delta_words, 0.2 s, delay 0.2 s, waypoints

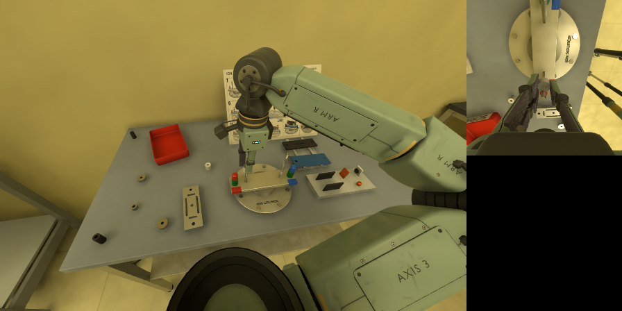R 41 345 304, -1 100 1, 17 1 -99, 20. Base. Head 2 45. Camera 1329, 0 71 70, 100 0 0

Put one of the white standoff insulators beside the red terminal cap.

R down 45 tipright 1 close 5 B500500500
